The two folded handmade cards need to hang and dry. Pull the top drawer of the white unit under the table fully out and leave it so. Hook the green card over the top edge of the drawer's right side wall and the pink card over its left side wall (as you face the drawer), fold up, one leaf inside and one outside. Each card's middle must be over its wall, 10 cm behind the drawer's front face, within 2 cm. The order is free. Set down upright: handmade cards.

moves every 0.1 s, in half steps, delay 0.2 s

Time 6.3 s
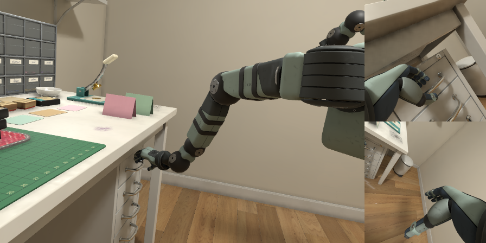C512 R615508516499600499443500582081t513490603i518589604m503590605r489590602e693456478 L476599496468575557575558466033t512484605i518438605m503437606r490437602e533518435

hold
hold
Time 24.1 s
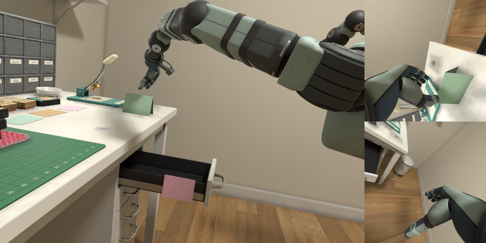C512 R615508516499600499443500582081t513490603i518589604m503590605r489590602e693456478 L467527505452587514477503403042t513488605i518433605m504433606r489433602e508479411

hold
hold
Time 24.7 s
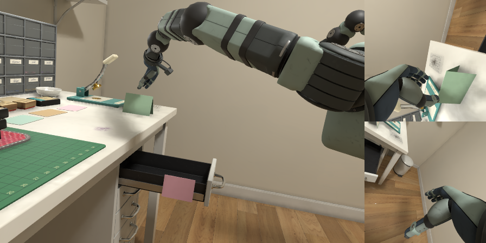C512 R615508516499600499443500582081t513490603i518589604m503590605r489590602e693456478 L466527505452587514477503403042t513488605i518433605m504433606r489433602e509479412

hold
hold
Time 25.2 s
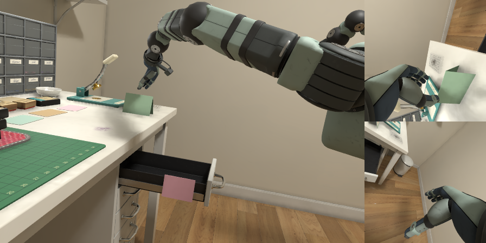C512 R615508516499600499443500582081t513490603i518589604m503590605r489590602e693456478 L466527505452587514477503403042t513488605i518433605m504433606r489433602e509479412

L509544499496496501500t500495500i500505500r500505500
L507544498498496501500t500495500i500505500m500506500r500506500
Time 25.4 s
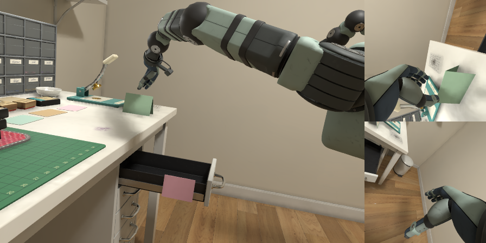C512 R615508516499600499443500582081t513490603i518589604m503590605r489590602e693456478 L467529505452587512478502402038t513486605i518435605m504435606r489435602e509480412

L503540497t500495500i500505500m500506500r500506500
L501530498t500495500i500505500m500506500r500506500
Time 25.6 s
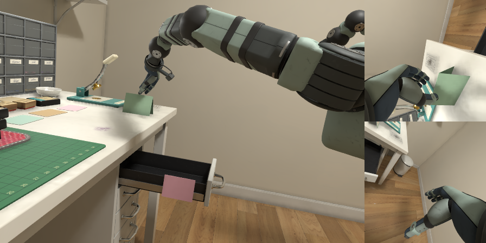C512 R615508516499600499443500582081t513490603i518589604m503590605r489590602e693456478 L467534505451587510480500402032t513483605i518438605m504439606r489438602e508482413

L501516496t500495500i500505500m500506500r500506500
L501504496t500495500i500505500m500506500r500506500
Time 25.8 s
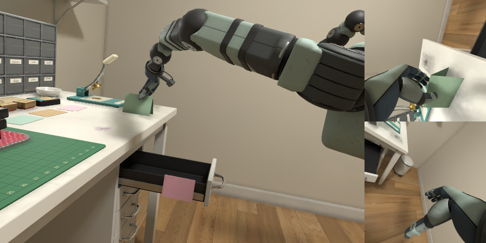C512 R615508516499600499443500582081t513490603i518589604m503590605r489590602e693456478 L467538505451587510481500402025t513480605i518441605m504443606r489442602e508484413

Lt500495500i500505500m500506500r500506500
Lt500495500i500505500m500506500r500506500
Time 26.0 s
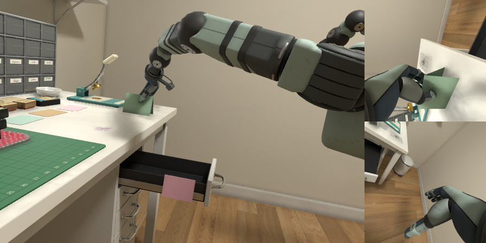C512 R615508516499600499443500582081t513490603i518589604m503590605r489590602e693456478 L467540505451587510481500402019t513478605i518445605m504447606r489446602e508484412

Lt500499500i500502500m500506500r500506500
Lt500495499i500502499m500501499
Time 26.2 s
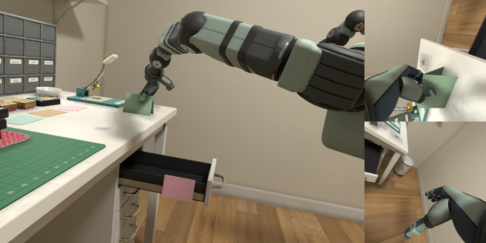C512 R615508516499600499443500582081t513490603i518589604m503590605r489590602e693456478 L468540505451586510481500402014t513475605i518447606m504450606r489450603e508484412

Lt501490497i499504498m500501498
hold
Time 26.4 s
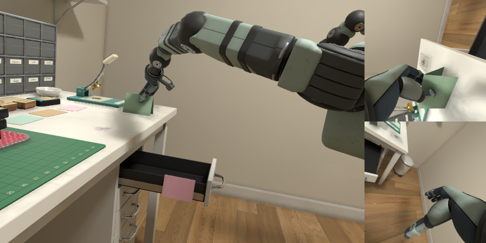C512 R615508516499600499443500582081t513490603i518589604m503590605r489590602e693456478 L468539505451586510481500402014t513476605i518448606m504452607r489454603e508484412

L502496499t500490497i500505499m500504498r500502500
L504478499t500492498
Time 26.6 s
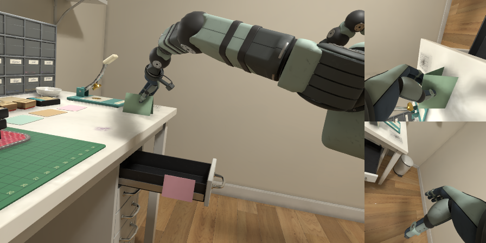C512 R615508516499600499443500582081t513490603i518589604m503590605r489590602e693456478 L467540505451586510481500402012t513474605i518448605m504450606r489454603e508484412

L511458499i500506499r501503499e506486506
L538452505r501502499e509478505
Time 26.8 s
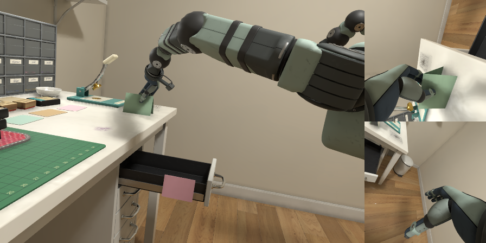C512 R615508516499600499443500582081t513490603i518589604m503590605r489590602e693456478 L468539505451587510481500402012t513474605i518447605m504451605r489455603e508483413

L568460510e510476503
L591476515e512480508
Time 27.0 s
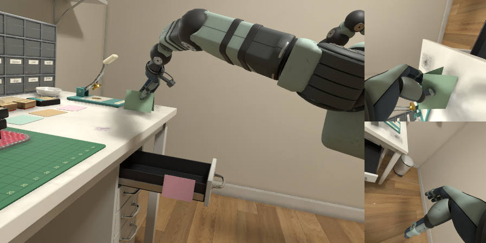C512 R615508516499600499443500582081t513490603i518589604m503590605r489590602e693456478 L469534505451587510481500402012t513474605i518448606m504451605r489456603e508481412

L600492516e513488512
L604500517
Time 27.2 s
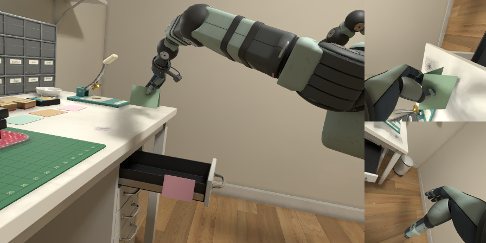C512 R615508516499600499443500582081t513490603i518589604m503590605r489590602e693456478 L477530507451586510480500402012t513474605i518448606m504452605r490456602e509479412

L604504517498500499500
L602514516
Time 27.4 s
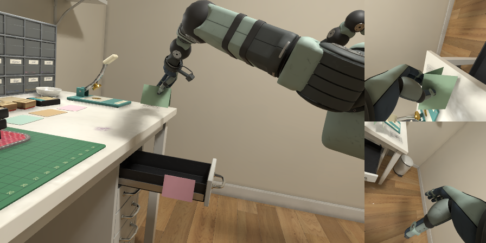C512 R615508516499600499443500582081t513490603i518589604m503590605r489590602e693456478 L486530509451586510480500402012t513474605i518448606m504452605r490456602e510478413

L597524517
L590544515e525522535
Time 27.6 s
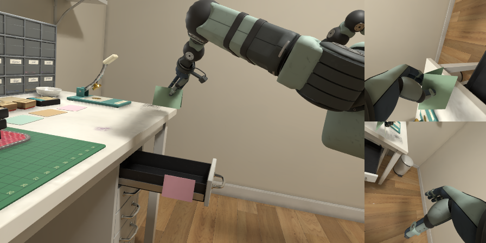C512 R615508516499600499443500582081t513490603i518589604m503590605r489590602e693456478 L499531512451586510480500402012t513474605i518448606m504452605r490456602e514476417

L578562513m500502499
L558582507
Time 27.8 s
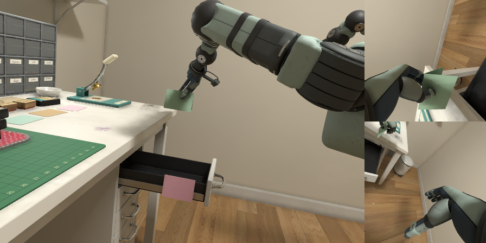C512 R615508516499600499443500582081t513490603i518589604m503590605r489590602e693456478 L509534514451586510480500402012t513474605i518448606m504452605r490456602e517478421

L539592503
L521596500
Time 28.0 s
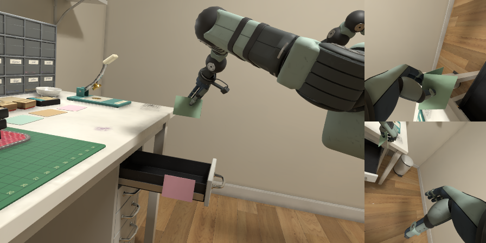C512 R615508516499600499443500582081t513490603i518589604m503590605r489590602e693456478 L516539515451587509480500402012t513474605i518448606m504452605r490456602e518480423

L509596499502502499500e500558515
L502586499e498558508
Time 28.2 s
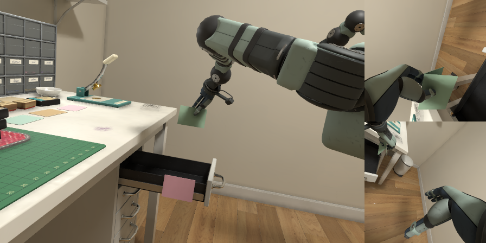C512 R615508516499600499443500582081t513490603i518589604m503590605r489590602e693456478 L521552516451586509480499402012t513474605i518448606m503451605r490456602e520487427

L499574498e500552506
L499558498
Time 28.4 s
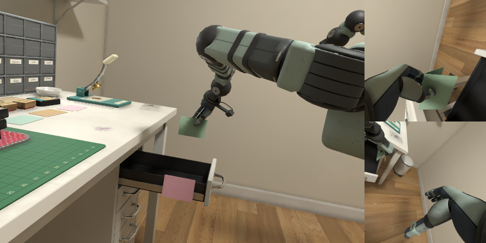C512 R615508516499600499443500582081t513490603i518589604m503590605r489590602e693456478 L521562516451587510480500402012t513474605i518448606m503451605r490456602e519493427

L501546498
L501524498
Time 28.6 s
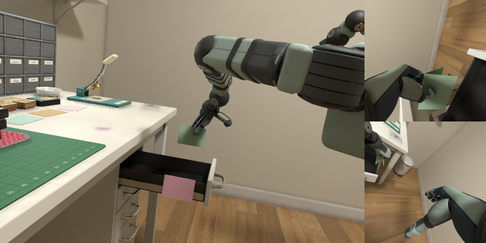C512 R615508516499600499443500582081t513490603i518589604m503590605r489590602e693456478 L521570516451587510480500402012t513474605i518448606m503451605r490456602e519497428

hold
hold
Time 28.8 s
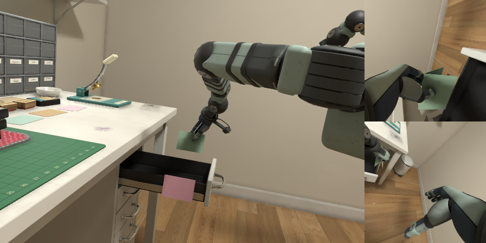C512 R615508516499600499443500582081t513490603i518589604m503590605r489590602e693456478 L521573516451586510480500402012t513474605i518448606m503451605r490456602e520498428

hold
hold
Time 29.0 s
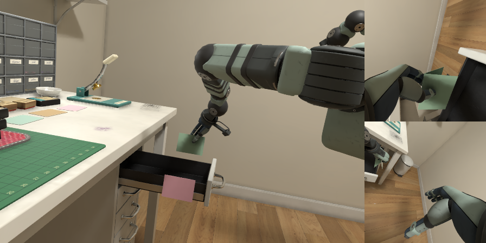C512 R615508516499600499443500582081t513490603i518589604m503590605r489590602e693456478 L521574516451586510480500402012t513474605i518448606m503451605r490456602e520499428

L501498498
L501510496498502499500
L505530491496506499500
L505548489496508499500
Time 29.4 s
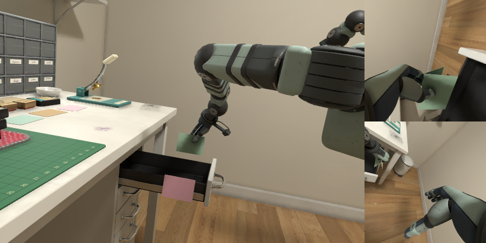C512 R615508516499600499443500582081t513490603i518589604m503590605r489590602e693456478 L521574516451586510480500402012t513474605i518448606m503451605r490456602e520499428

L503560490496506499500
L502564492496504499500t499491497m500502500
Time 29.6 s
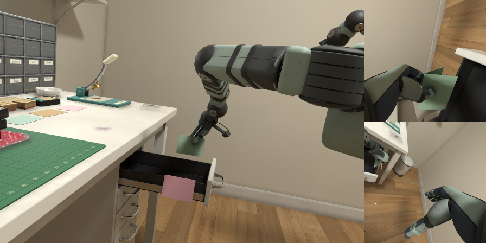C512 R615508516499600499443500582081t513490603i518589604m503590605r489590602e693456478 L522577516451587510478499402012t513474605i518448606m503451605r490456602e520500429

L504560495
L502548499
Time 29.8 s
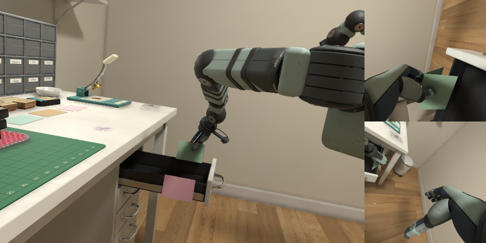C512 R615508516499600499443500582081t513490603i518589604m503590605r489590602e693456478 L522585515452587509475497403012t513474605i518448606m503451605r490456602e521506429

L500536500
L501524498e505526497
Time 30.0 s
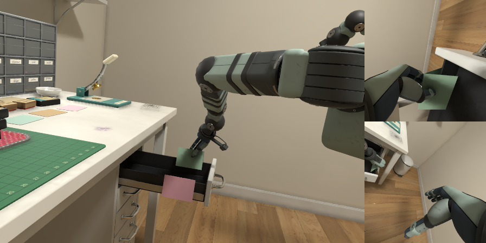C512 R615508516499600499443500582081t513490603i518589604m503590605r489590602e693456478 L522590515452587509475496403012t513474605i518448606m503451606r490456602e522508430

L499510498e501516496
L497502497502500501500
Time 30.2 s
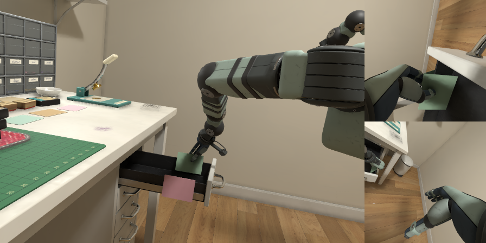C512 R615508516499600499443500582081t513490603i518589604m503590605r489590602e693456478 L522595515452587509475496403012t513474605i518448606m503451606r490456602e524511430

hold
hold
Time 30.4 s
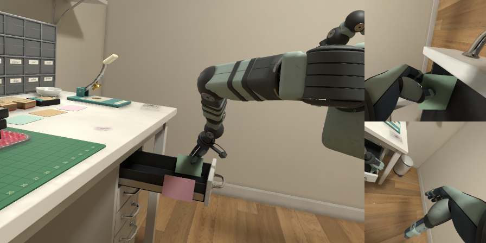C512 R615508516499600499443500582081t513490603i518589604m503590605r489590602e693456478 L522596515452587509475496403012t513474605i518448606m503451606r490456603e524512430

Lt500496499i500503499m500501499r500501500
L501500498t501500500i500499500m500501500r500501500
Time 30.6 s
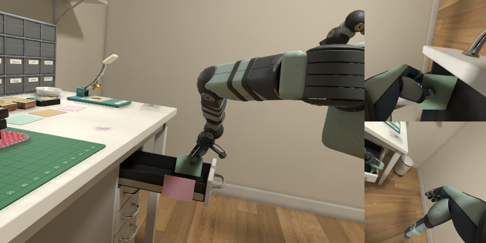C512 R615508516499600499443500582081t513490603i518589604m503590605r489590602e693456478 L522596515452587510475497403012t513474605i518448606m503451606r490456603e524513430

Lt500501500m500499500r500499500
Li500499500
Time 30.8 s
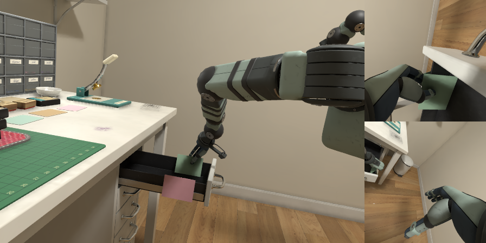C512 R615508516499600499443500582081t513490603i518589604m503590605r489590602e693456478 L522596515452587510475497403012t513475605i518448606m503451606r490456603e524513430

L501494498t500501500i500499500m500498500r500498500
L501486498i500499500m500498500r500498500
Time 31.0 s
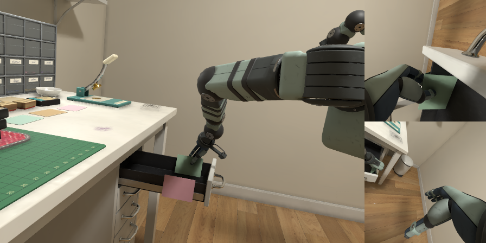C512 R615508516499600499443500582081t513490603i518589604m503590605r489590602e693456478 L522597515452587510475497403014t513476605i518447606m503451606r490455603e524513430

L499470498t500504500i500495500m500494500r500494500
L499456498t500507500i500493500m500490500r500492499
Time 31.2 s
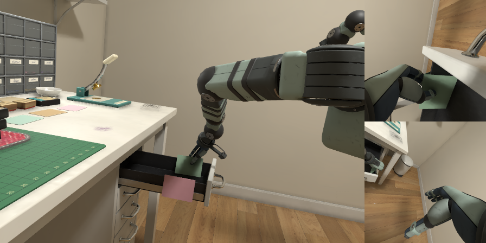C512 R615508516499600499443500582081t513490603i518589604m503590605r489590602e693456478 L522596515452587510475497403015t513476605i518446606m503450606r490454603e523512430

L499436498t500510500i500491500m500488500r500484500
L499424496t500510500i500491500m500489500r500488500
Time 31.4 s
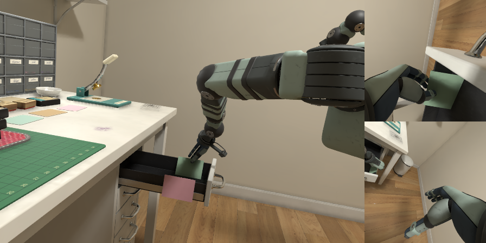C512 R615508516499600499443500582081t513490603i518589604m503590605r489590602e693456478 L522594515452587510475497403018t513477605i518445606m503448606r490452603e523511430

L499424498t500506499m500493499r500489500
L499432498r500494500e490464493
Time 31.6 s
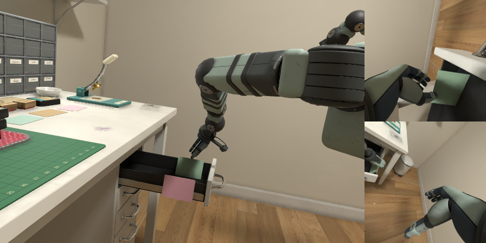C512 R615508516499600499443500582081t513490603i518589604m503590605r489590602e693456478 L522585515452587510475497403033t513484605i518438606m503438606r490441603e520503429

L499442498e492474493
L501454498
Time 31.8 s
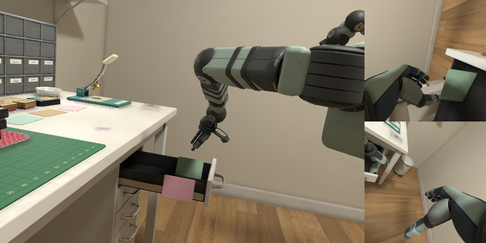C512 R615508516499600499443500582081t513490603i518589604m503590605r489590602e693456478 L522578515452587510474497403041t513488604i518434606m503434605r490436602e519499428

L501474498
hold
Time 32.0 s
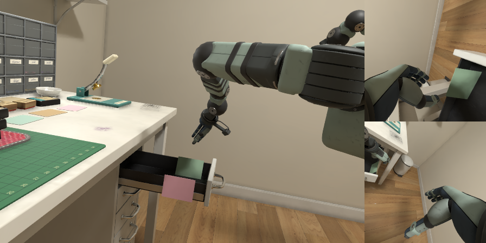C512 R615509516499600499443500582081t513490603i518589604m503590605r489590602e693456478 L522572515452587510474497403042t513488604i518434606m503433605r490434603e518496427

hold
hold
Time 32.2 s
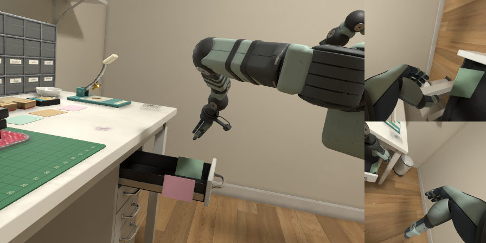C512 R615508516499600499443500582081t513490603i518589604m503590605r489590602e693456478 L522570515452587510474497403042t513488604i518434606m503433605r490433603e518495427

hold
hold
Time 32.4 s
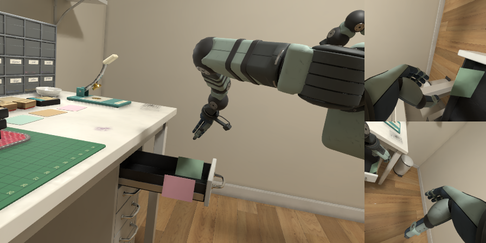C512 R615508516499600499443500582081t513490603i518589604m503590605r489590602e693456478 L522570515452587510475497403042t513488604i518434606m503433605r490433603e518495427

hold
hold
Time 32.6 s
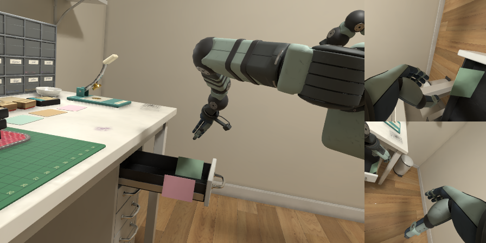C512 R615508516499600499443500582081t513490603i518589604m503590605r489590602e693456478 L522570515452587510475497403042t513488604i518434606m503433605r490433603e518495427

hold
hold
